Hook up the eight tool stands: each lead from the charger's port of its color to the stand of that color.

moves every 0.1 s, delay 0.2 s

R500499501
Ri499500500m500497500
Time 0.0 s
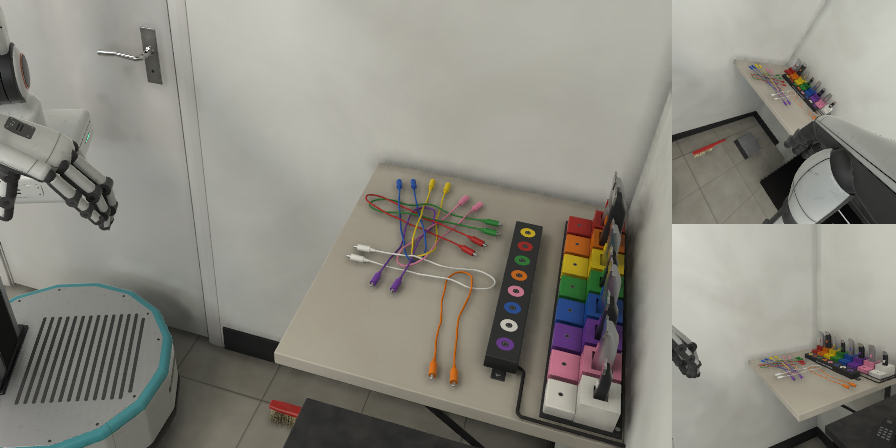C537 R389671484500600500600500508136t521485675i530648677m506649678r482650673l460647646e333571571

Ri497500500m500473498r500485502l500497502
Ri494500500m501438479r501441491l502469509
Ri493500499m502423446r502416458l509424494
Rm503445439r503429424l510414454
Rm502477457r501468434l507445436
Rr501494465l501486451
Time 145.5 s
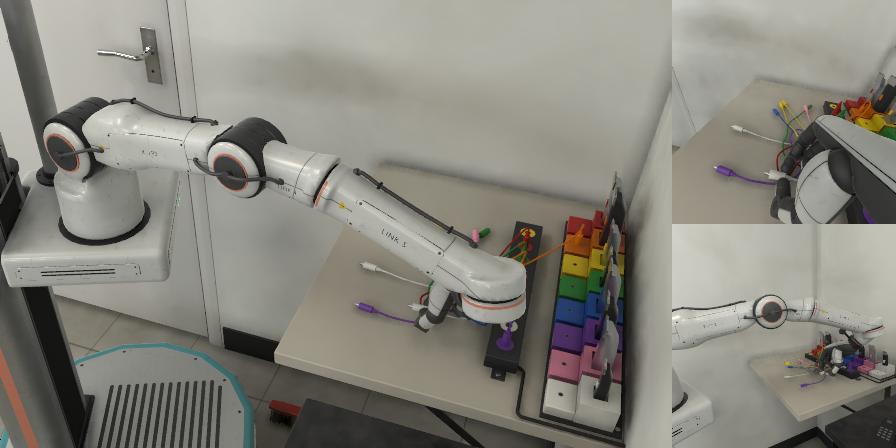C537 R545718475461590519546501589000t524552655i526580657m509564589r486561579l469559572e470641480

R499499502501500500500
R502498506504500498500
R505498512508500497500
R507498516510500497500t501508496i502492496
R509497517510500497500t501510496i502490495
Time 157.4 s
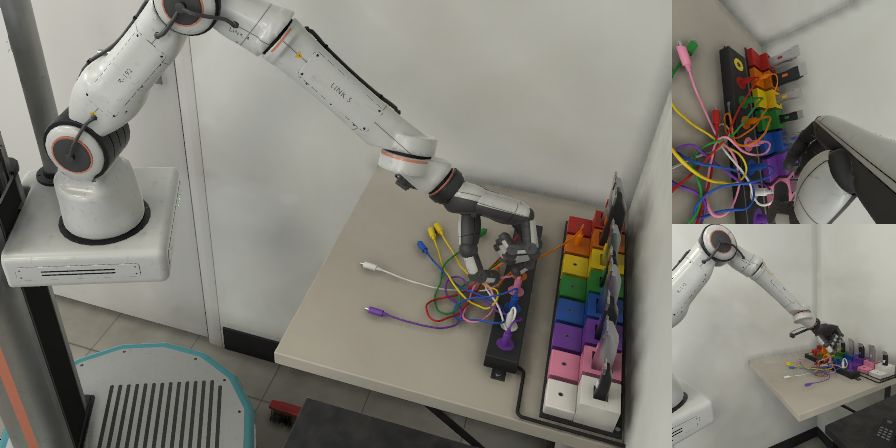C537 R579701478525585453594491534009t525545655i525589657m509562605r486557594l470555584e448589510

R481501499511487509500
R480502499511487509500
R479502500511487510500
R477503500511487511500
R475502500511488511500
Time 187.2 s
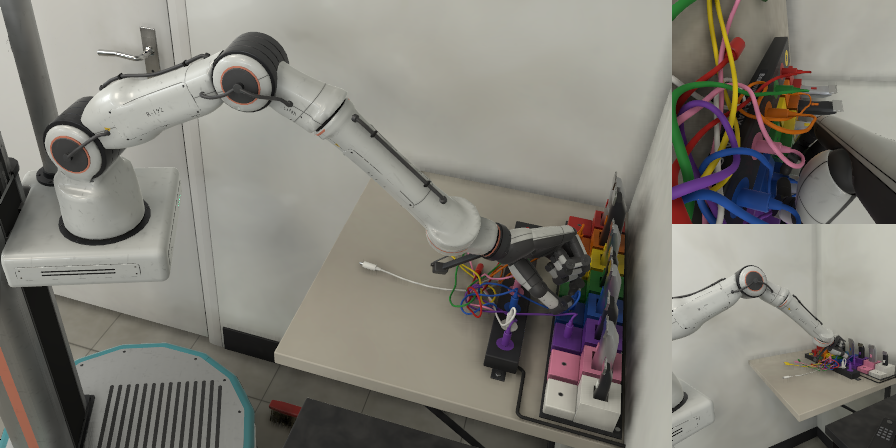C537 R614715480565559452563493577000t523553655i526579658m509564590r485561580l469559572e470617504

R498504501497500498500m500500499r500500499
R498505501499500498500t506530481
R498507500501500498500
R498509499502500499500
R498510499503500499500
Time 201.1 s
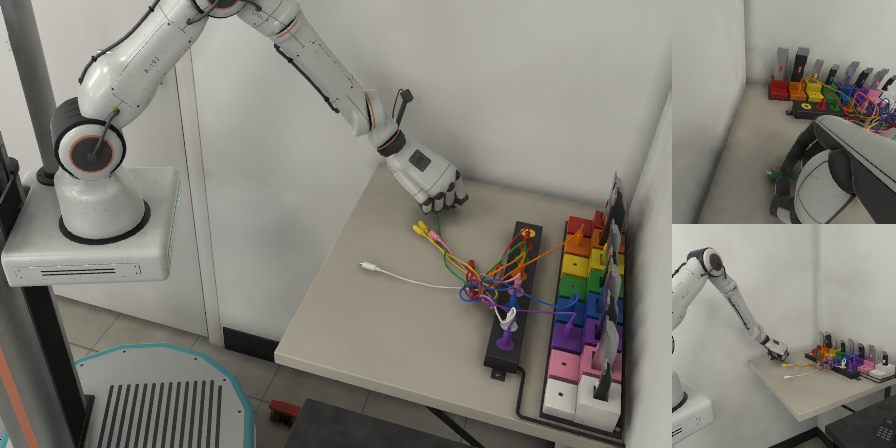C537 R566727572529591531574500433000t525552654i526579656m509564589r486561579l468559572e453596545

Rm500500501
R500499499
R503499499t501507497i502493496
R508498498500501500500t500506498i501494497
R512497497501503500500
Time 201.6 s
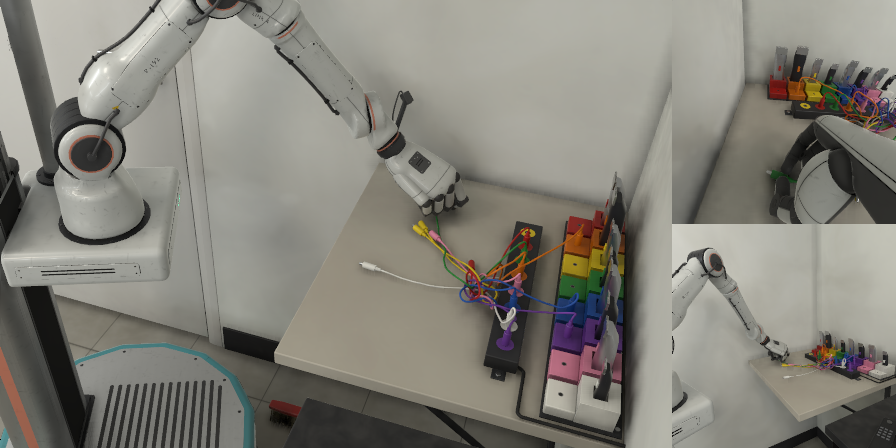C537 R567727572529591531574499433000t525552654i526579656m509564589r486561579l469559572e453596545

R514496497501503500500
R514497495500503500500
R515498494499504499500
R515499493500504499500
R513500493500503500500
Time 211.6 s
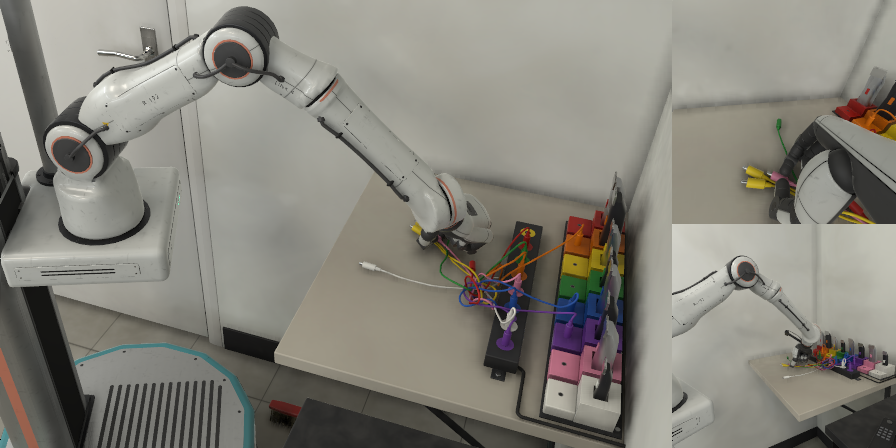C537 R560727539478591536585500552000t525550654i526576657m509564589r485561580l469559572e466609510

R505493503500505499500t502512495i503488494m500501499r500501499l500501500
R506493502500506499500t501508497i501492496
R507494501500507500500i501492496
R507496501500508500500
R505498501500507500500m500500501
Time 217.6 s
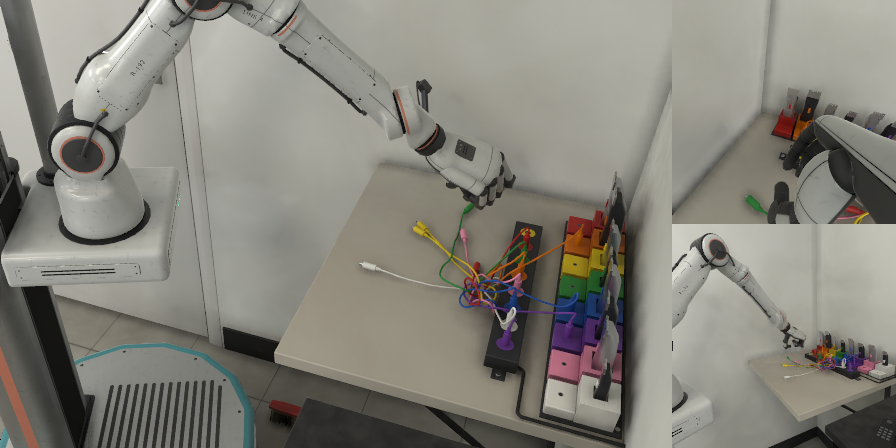C537 R581706555525590535590492457009t524544654i525589657m509561605r486557594l470556585e450591532

R497500515502516503500
R496500513502514503500
R496499510501510502500
R497499507501506502500
hold
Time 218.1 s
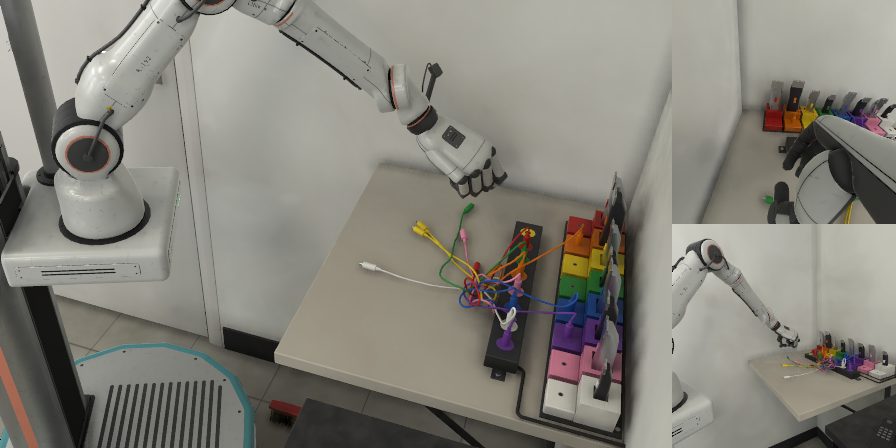C537 R580706564530590531573499432009t524544654i525589657m509561605r486557594l470556585e450592540

hold
R498499499500500500500
hold
R499499500
R500501499
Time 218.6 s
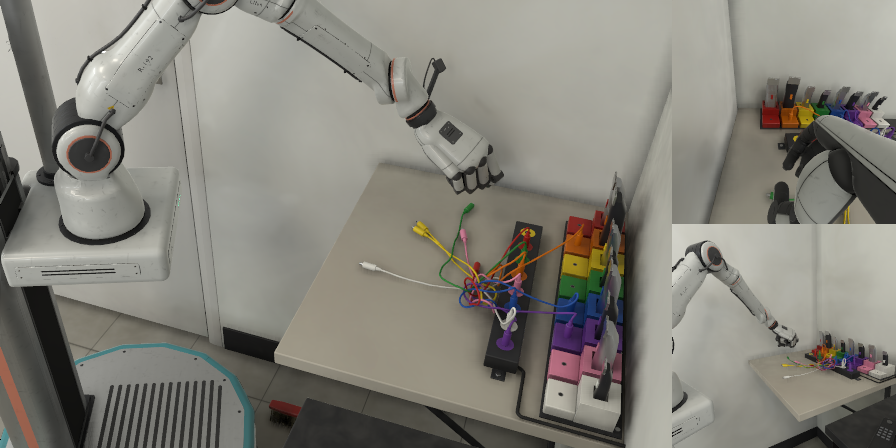C537 R579706565530590530571500429009t524544654i525589657m509561605r486557594l470556585e450592540

R500508498
R500515498
R500519498
R500519498
R499519498499500500500
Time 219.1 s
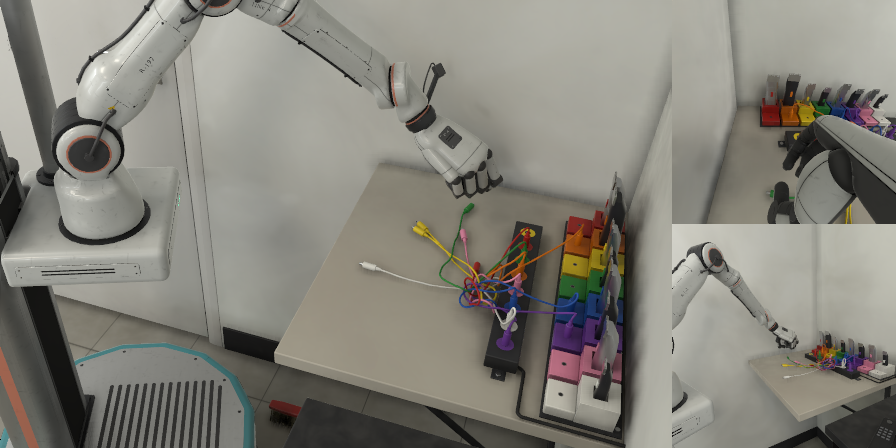C537 R580711565530591530571500429009t524544654i525589657m509561605r486557594l470556585e453595541

R499519498
R499519499
R499519499
R499516499
R499511499
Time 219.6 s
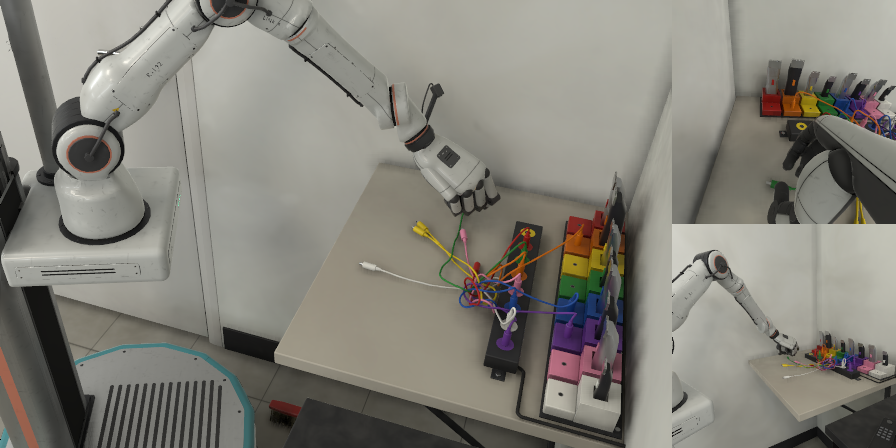C537 R580722564530591529571500430009t524544654i525589657m509561605r486557594l470556585e458600542

R499508499
R499507499
hold
hold
R499502499501500500500t500502500i500497500
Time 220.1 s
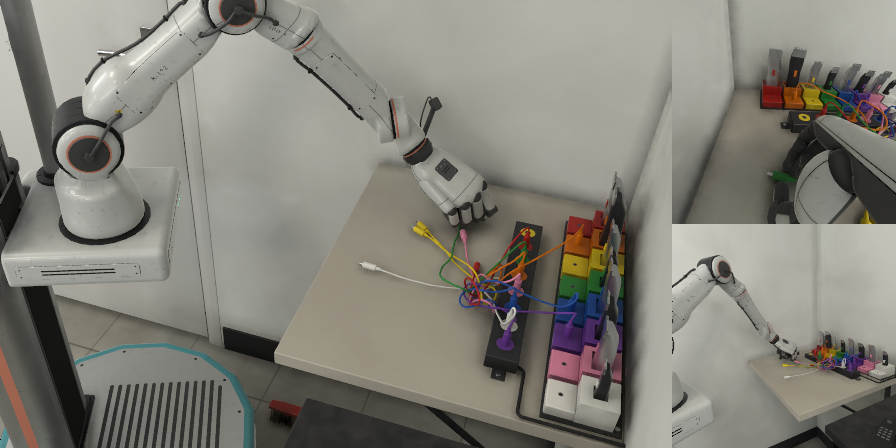C537 R580727564530591529571499429009t524545654i525589656m509561605r486557594l470556585e460602543

R499503499t500504500i501495500
R499503500500500500500
R499502500499500501500t500503501i501496501
Ri500496501
R499502499500500500500t499502501i500496501
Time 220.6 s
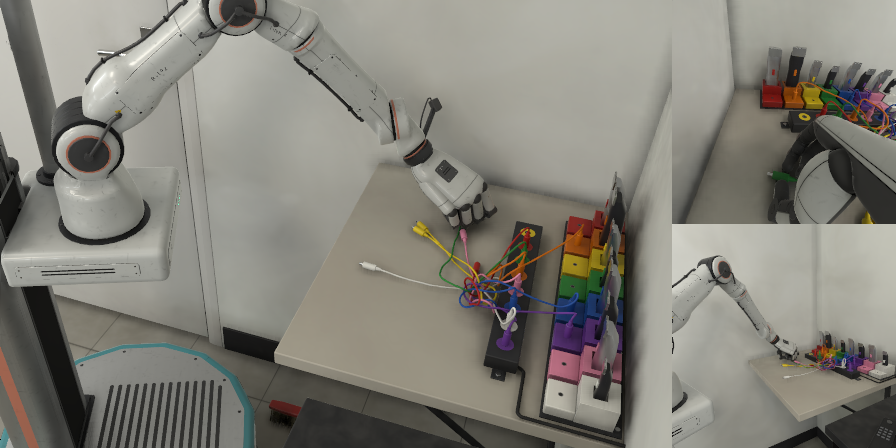C537 R580728564530591530571500429003t525548654i526584656m509561605r486557594l470556585e460602543

Rt499503500i500495500
Rt499504500i500495500
Rt499501499i500498499l500500499
Rt500507497i501493496m500501497r500501497l500500497
Rt501512494i502489493m500499495r500500496l501500496
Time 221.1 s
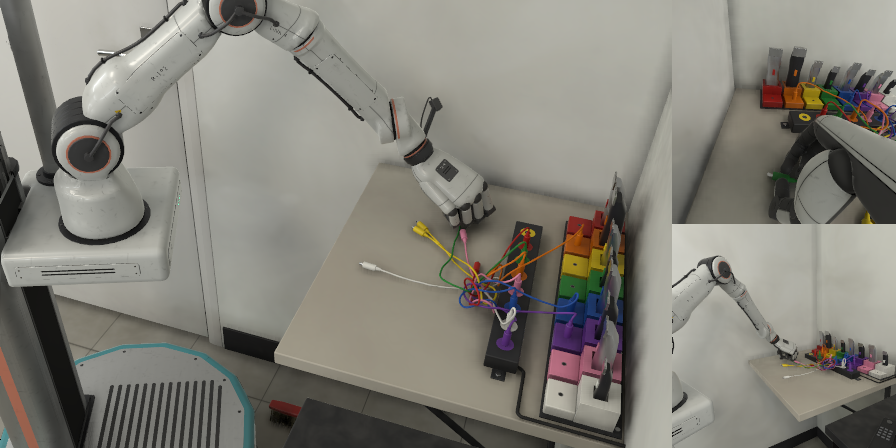C537 R580727564530591530571500429000t525550655i526579657m509561605r486557594l470556585e460602543

R498502499500500499500t501514494i503487493m500500495r500500496l501501496
Rt501514494m500500495r500500496l501501496
Ri502488494m500500495r500500496l501501497
R499502499500500501500m500500496r500501496l501501497
Rt501514494m500500496r500501496l500501497
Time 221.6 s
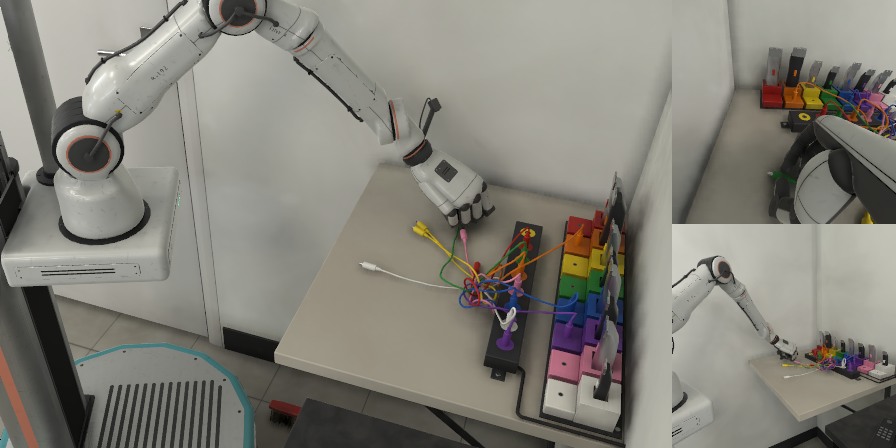C537 R580728564530591530571499429000t526551654i528577655m509562598r486557588l470557579e460602543

Rm500500496r500501496l500501497
Rm500500496r500501496l500501497
Rm500501497r499501496l500501497
R499501499
R499498499m500502498r499502498l500501498
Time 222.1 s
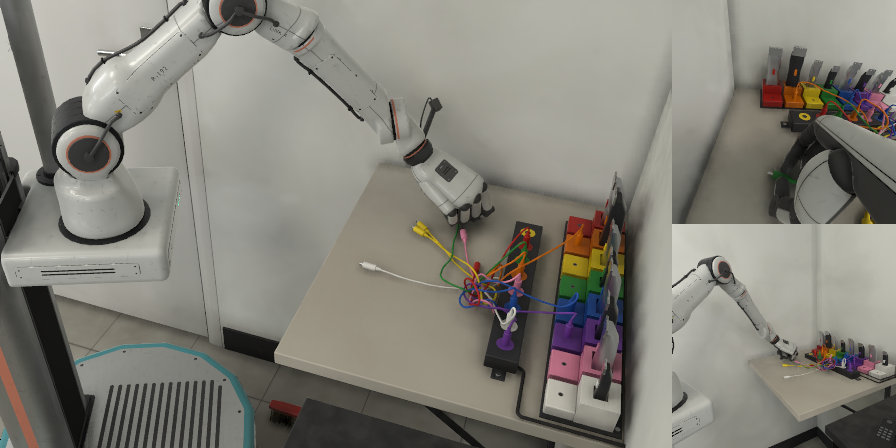C537 R580728564530591530571500430000t526551654i526577655m510562592r486558582l470559574e460602543

R499493499499499500500
R499486500499495499500t500512495i502489495r500502499
R498482500499491499500t500508496i501493497m500501499r500502499
R498481498499486499500t500506497i501495498
R499483498499482498500
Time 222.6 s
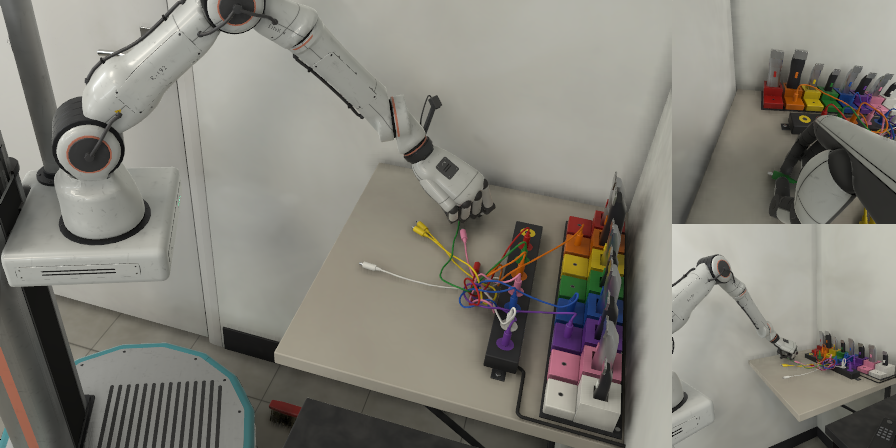C537 R579723564528591530576498435000t525551654i526578656m510564589r486561580l469560572e458599541

R500482496500477498500i501494497
R499481495501475499500t501508496i502492496
R498482494502478500500t501510495i502491495
R496486495502483501500t501512495i502490495
R496485494501483501500t501513494i502488494
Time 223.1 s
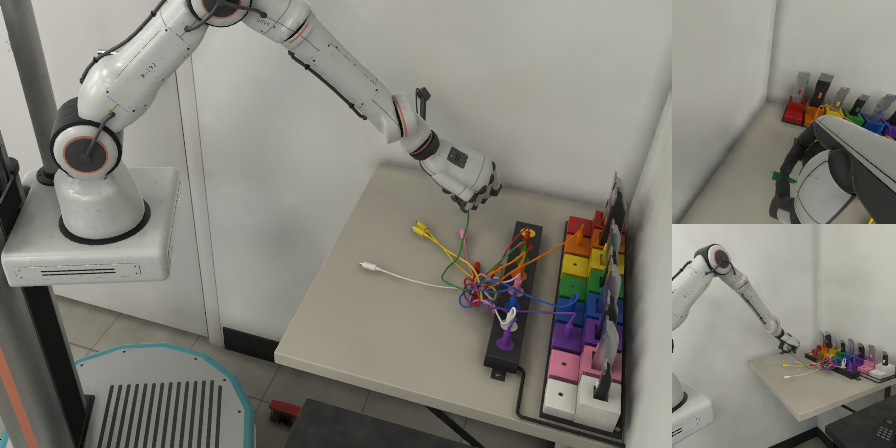C537 R579715563518591537594496466000t525551654i527578656m509565589r486561579l469560572e455594532

R495483493500482502500t501514493i502487493
R497481487499483502500
R499482481497486501500t501515493i502486493
R504482473494489500500
R509483468492493500500
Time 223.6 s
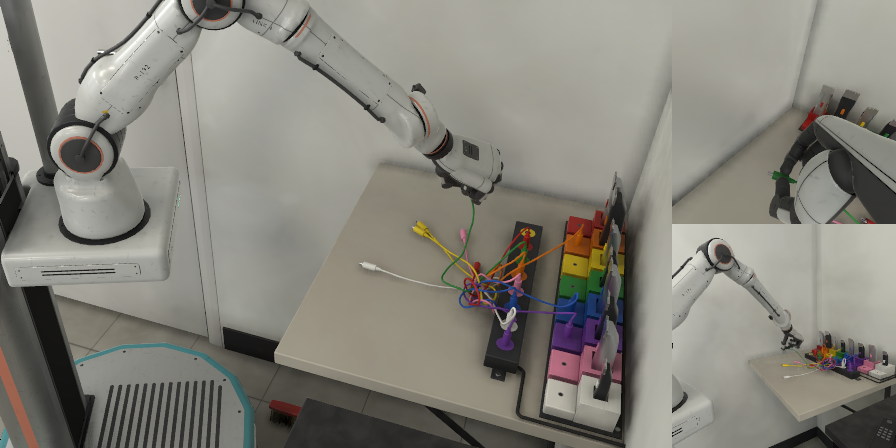C537 R576707559503592539600498497000t525552654i526578656m509564589r486561579l469560572e454593525

R511483465491495499500t501514494i502488494
R512483464489496499500t501509495i502492496
R511483463489497499500t501508496i501493497
R511483463488497499500t501510495i502492496
R511483463488498499500t501508497i501494497
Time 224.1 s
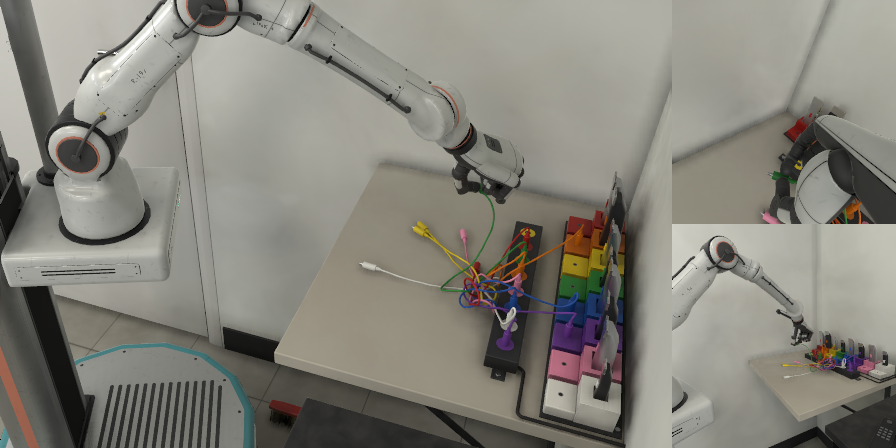C537 R581699540500597523600498509000t525551655i526578657m509564589r486561579l469560572e455594520

R511483464488499500500t501509496i502492496
R511484463487500500500t501508496i501493496
R511485465486501498500t501509496i501492496
R514490470484500496500t501511495i501491495
R517496475482498494500t501512494i502489494
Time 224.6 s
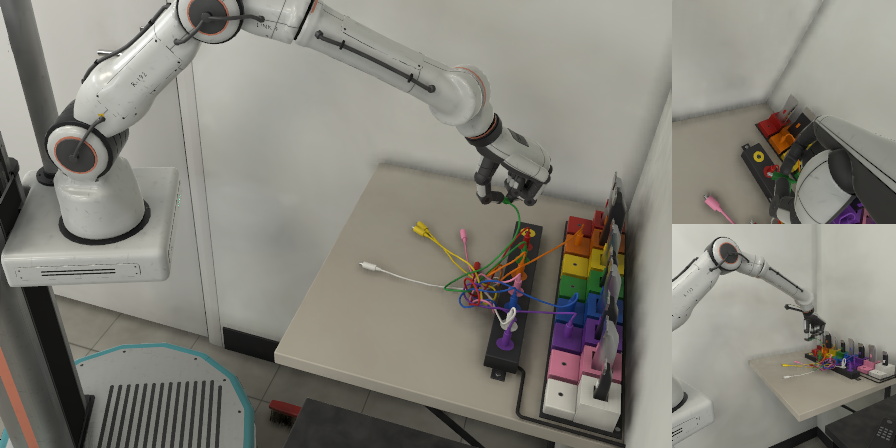C537 R588691519500600501599500511000t525551655i526578657m509564589r486561579l469560572e456596517

R520503483480495491500t501514493i502488493
R522505488479492489500t502515493i503487493
R522506492479488488500t502516492i503486492
R521508492480486488500
R520508493482484488500
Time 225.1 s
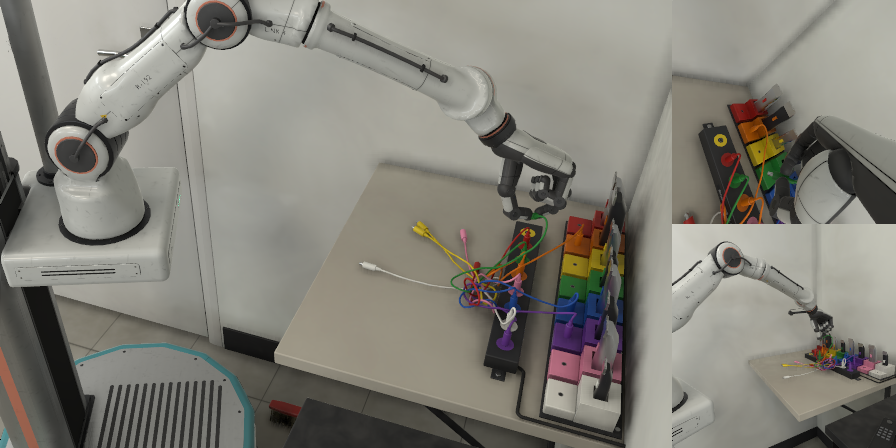C537 R601690505518592466597490524000t526552655i527578657m509564589r486561579l469560572e460599519

R518507494483482489500
R516507494484481490500
R516507494485480491500
R515508493486479493500
R513511493487478494500
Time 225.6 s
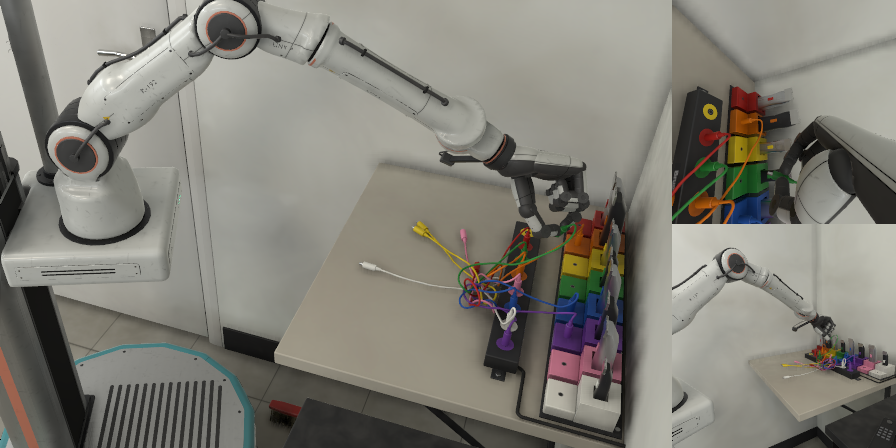C537 R612693500545574451583486554000t526552655i527578657m509564589r486561579l469560572e463603517

R512515491489479496500
R511520490493483497500
R508520493497489498500
R505520495499494499500
R503515497t501514494i502487493
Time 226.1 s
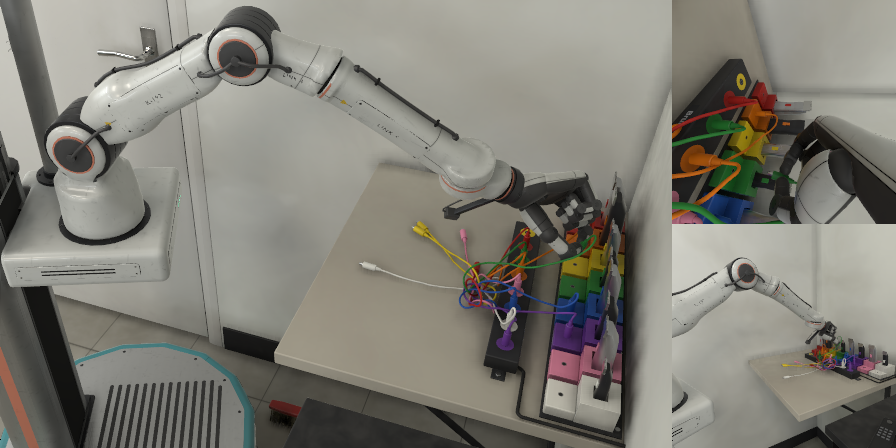C537 R620700496566561457559493581000t526552655i527578657m509564589r486561579l469560572e469613510

R501511499500499499500t500509496i501491496
Rt500508496i501492496
Rt500508496i500492496
hold
hold
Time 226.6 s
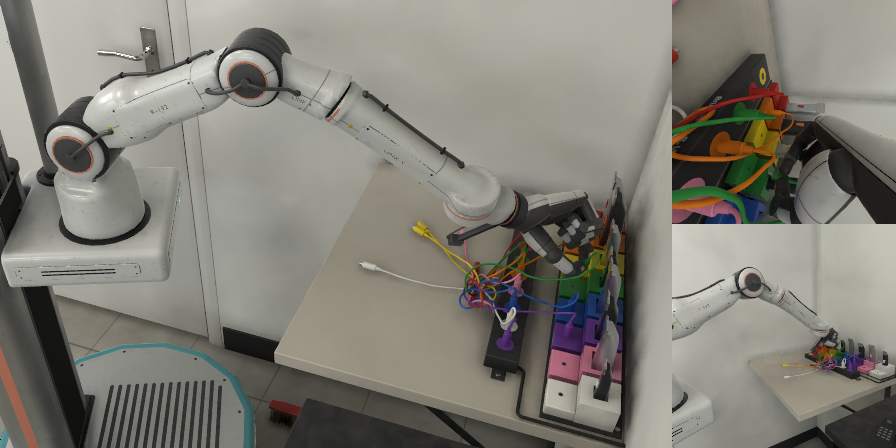C537 R622707495569560459556493583000t525552655i527578657m509564589r486561579l469560572e471617509

hold
R498504500
R498509501
R498512501
R499510501500501500500
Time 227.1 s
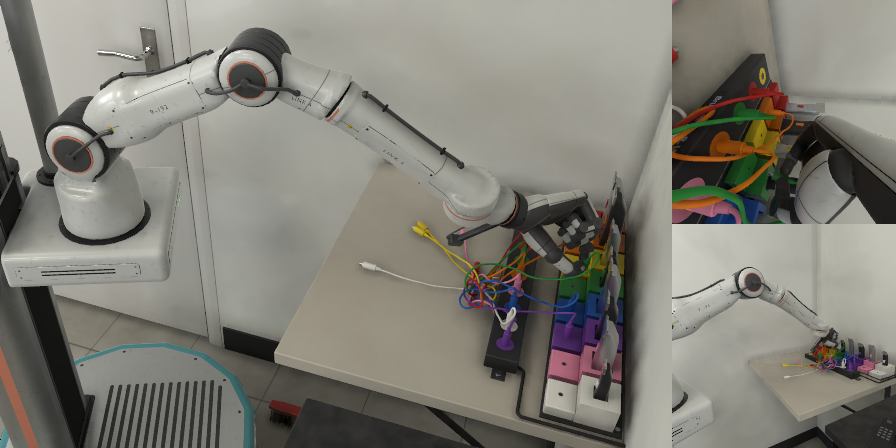C537 R621708495569560459556493583000t525551655i526578657m509564589r486561579l469560572e472618509

R499510501
R499509501
R499506500
R499504500
R498503500
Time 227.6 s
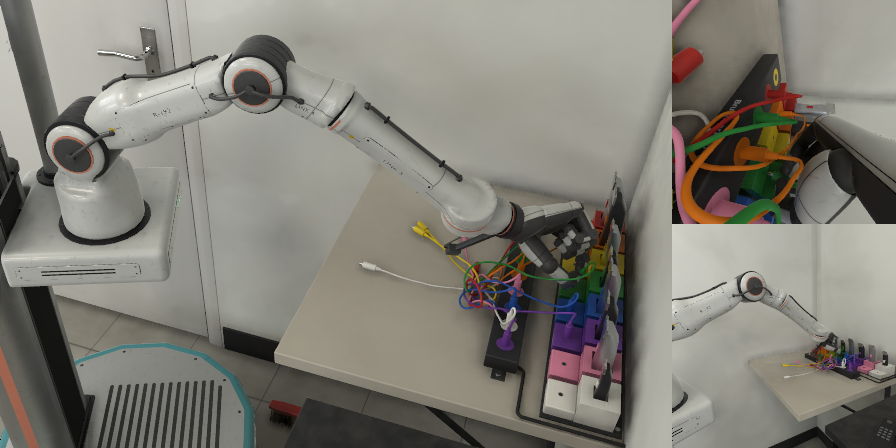C537 R621714495568560458557493582000t525551655i526578657m509564589r486561579l469560572e473621509

R498502500
R498500500
R498501500t501510495i502490495
R497502501t501512494i502489494
R495503502t501513494i502487493
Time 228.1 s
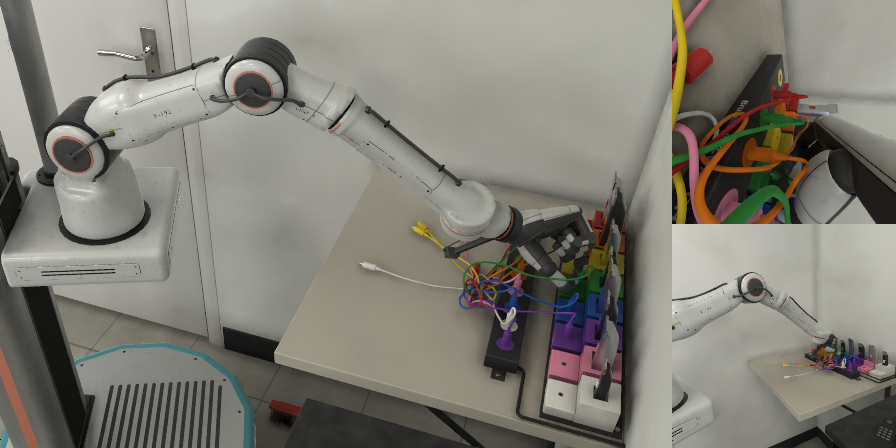C537 R621715495568560458556493582000t525551655i526578657m509564589r486561579l469560572e473621509

R495502503t502515493i503486492
R495502503t502516492i503484491
hold
R499502500
hold
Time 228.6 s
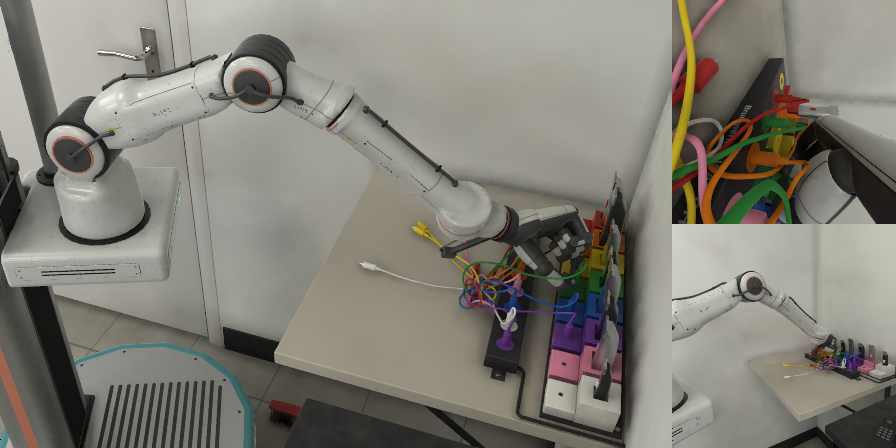C537 R619716496568560458556493582000t524552655i526578658m510564589r486561579l469560572e473620509

hold
hold
hold
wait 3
R499500500
hold
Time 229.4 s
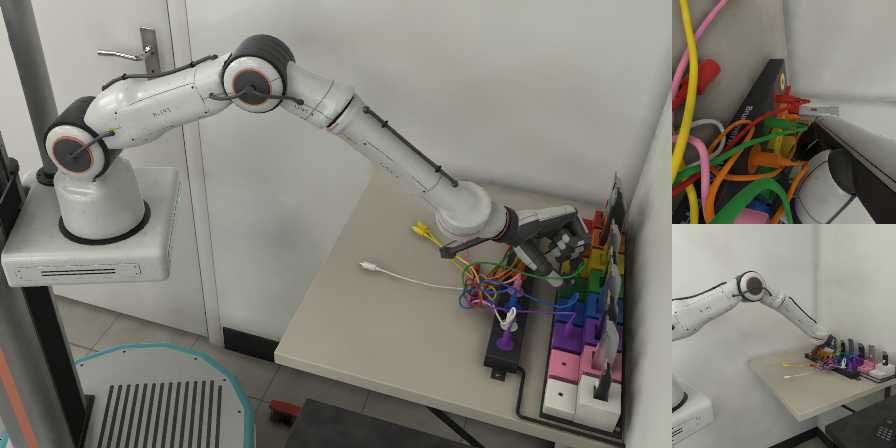C537 R619716496568560458556493582000t524552655i526578658m510564589r486561579l469560572e473620509

Rt504523488i505478486m500499501r500500501l500499501
R499501500t505530482i507472480
R499502500499500499500i507471480
R499503500t505531481i507471479r500500499l501500500
R498504500499500498500
R498506500501500498500
R498507499502500498500
R498509499502500498500
